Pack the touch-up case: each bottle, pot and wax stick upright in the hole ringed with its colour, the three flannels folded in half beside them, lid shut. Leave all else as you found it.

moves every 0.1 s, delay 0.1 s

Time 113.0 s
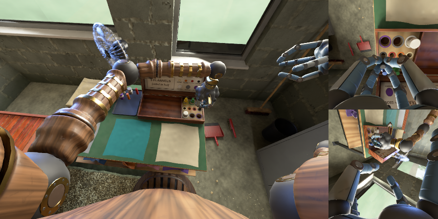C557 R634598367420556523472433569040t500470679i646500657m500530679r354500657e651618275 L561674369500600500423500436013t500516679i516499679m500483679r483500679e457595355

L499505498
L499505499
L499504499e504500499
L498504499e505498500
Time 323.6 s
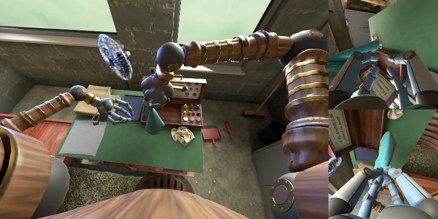C557 R485627339472596510437489423000t500490680i511500682m501509679r488504679e608560342 L446670345579559483444557440040t500530678i529500678m500470678r470500678e338605269

Re500497500 L512488512499500495500t500499500i499500500m500501500r501500500e504505515
L512490511499500495500t500498500i496500499m500503499r503500499
R500499498 L513492509499500495500t500502501i502500501m500497501r497500501
L514494507499500495500t500497499i495500499m500504499r504500499
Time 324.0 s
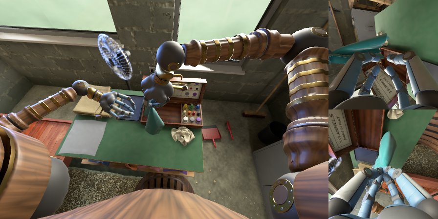C557 R485626339472595510437489423000t500490680i511500682m501509679r488504679e608559342 L451664351582553482448560439034t500528678i526500677m500474677r473500677e340606275

L514496505500499495500t500500501i502500502m500499502r498500502
L515499502500499495500t500499500i498500500m500502500r501500500
L516503499t500495498i492500497m500508497r507500497e506509507
L517507498t500501501i503500501m500499501r499500501e505505510
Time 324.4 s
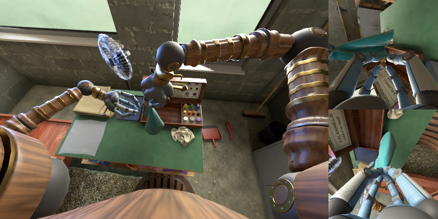C557 R485626339472595510437489423000t500490680i511500682m501509679r488504679e608559342 L457663353586547481453563438033t500527678i525500678m500474678r473500678e343611278

L518509498500500500500
L518510498
L516509497i503500501m500497501
L514507496
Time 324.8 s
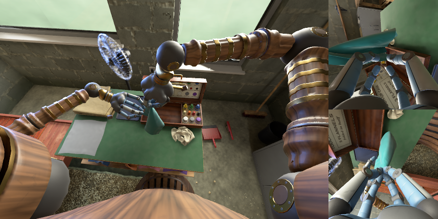C557 R485626339472595510437489423000t500490680i511500682m501509679r488504679e608559342 L465667352586547481452562438035t500528679i527500679m500473679r473500679e345614281

L513506496
L511506496
L509505497
L507503497e502500505
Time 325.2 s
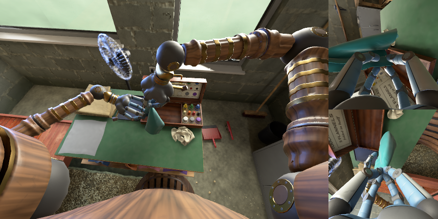C557 R485626339472595510437489423000t500490680i511500682m501509679r488504679e608558342 L470670351586547481453562438036t500528679i528500679m500472679r473500679e347617283

hold
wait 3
L500500499
hold
L499500499
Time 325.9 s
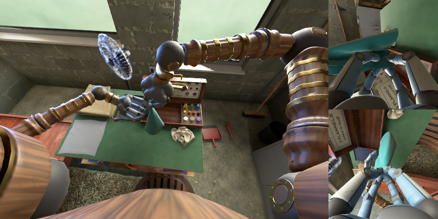C557 R485626339472595510437489423000t500490680i511500682m501509679r488504679e608559342 L472671351586547481453563438036t500528679i528500679m500472679r473500679e348617283

hold
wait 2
Lt500494500i495500500m500506500r505500500
hold
Lt500494500i494500500m500506500r505500500
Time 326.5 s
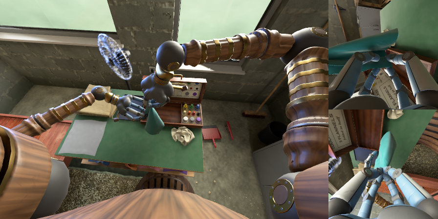C557 R485626339472595510437489423000t500490680i511500682m501509679r488504679e608559342 L471671351586547481453563438034t500527679i527500679m500473679r473500679e347617283

Lt500494500i494500500m500506500r505500500
Lt500494500i494500500m500506500r505500500
Lt500494500i494500500m500506500r505500500
Lt500494499i494500499m500507499r506500499
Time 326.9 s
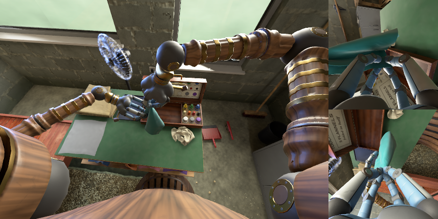C557 R485626339472595510437489423000t500490680i511500682m501509679r488504679e608559342 L471671351586547481453563438018t500518679i520500679m500481680r479500679e347617283

Lt500494499i494500499m500507499r506500499
Lt500494500i494500500m500506500r505500500
Li495500500m500506500r505500500
Lt500494500i494500500m500506500r506501500
